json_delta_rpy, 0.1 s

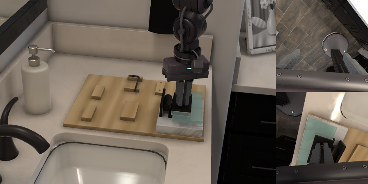R 236 -413 83, 0 0 -100, 97 -26 0, 8. L 343 296 350, 0 0 -100, 0 -100 0, 110. Base. Camera 897 430 697, -46 -74 -49, -86 51 3

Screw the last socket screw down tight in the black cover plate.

{"right": {"rotation": {"roll": 0.0, "pitch": 0.0, "yaw": -12.8}, "grip": 0.00}}
